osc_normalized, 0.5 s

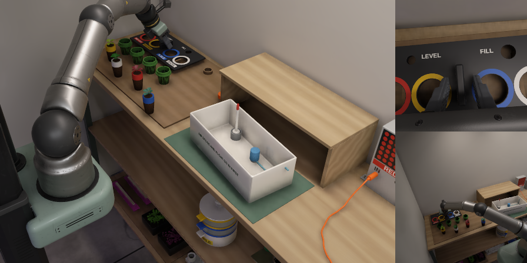R 671 478 44, 47 1 -89, 2 -100 0, 36. Base. Camera -201 -912 921, 46 62 -63, 80 -59 0

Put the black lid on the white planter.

[0.000, 0.000, -0.002, -0.003, 0.003, -0.001, 1.00, 0.000, 0.000, 0.000]
